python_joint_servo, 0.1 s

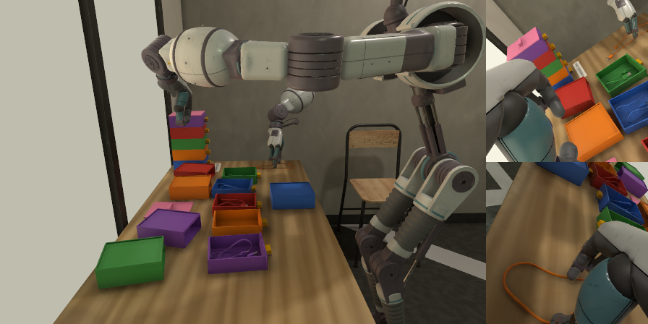R joints 62 78 -75 116 97 -37 -50, 474 -312 18, -2 0 -100, 31 95 0, 32, tips 21 22 151, 22 96 151, 8 54 92. L joints 106 37 -82 71 117 -74 -61, 817 140 306, 0 0 -100, 2 100 0, 24, tips 24 -27 133, 25 -89 136, 9 -54 93. Torso joints 498. Base. Camera 589 1196 509, 3 -95 -31, -100 -2 -3
right.servo_j([1.085, 1.362, -1.309, 2.031, 1.687, -0.649, -0.867])
right.gripper.move(0.032)
right.move_thumb(0.021, 0.022, 0.151)
right.move_index(0.022, 0.096, 0.151)
right.move_middle(0.008, 0.054, 0.092)
left.servo_j([1.849, 0.641, -1.427, 1.236, 2.036, -1.300, -1.057])
left.gripper.move(0.024)
left.move_thumb(0.024, -0.027, 0.133)
left.move_index(0.025, -0.089, 0.136)
left.move_middle(0.009, -0.054, 0.093)
torso.move(0.498)
base.move(0.000, 0.000, 0.000)

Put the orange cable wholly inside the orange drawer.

right.servo_j([1.076, 1.356, -1.312, 2.014, 1.704, -0.640, -0.891])
right.gripper.move(0.018)
right.move_thumb(0.023, 0.037, 0.149)
right.move_index(0.024, 0.080, 0.148)
right.move_middle(0.009, 0.054, 0.089)
left.servo_j([1.851, 0.638, -1.428, 1.232, 2.035, -1.302, -1.056])
